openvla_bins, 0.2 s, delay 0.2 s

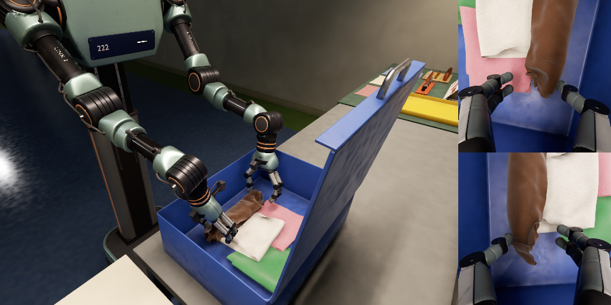R -33 217 754, 26 72 65, 79 22 -57, 70, tips 0 -44 145, 12 43 146, -12 43 146. L 107 134 887, -6 95 29, -79 -22 57, 70, tips 0 44 145, 12 -43 146, -12 -43 147. Base. Camera 1458, 0 -84 -54

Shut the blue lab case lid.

127 121 123 128 128 128 142 128 128 128 128 128 128 128 128 128 129 120 124 128 128 128 142 128 128 128 128 128 128 128 128 128 128 128 128
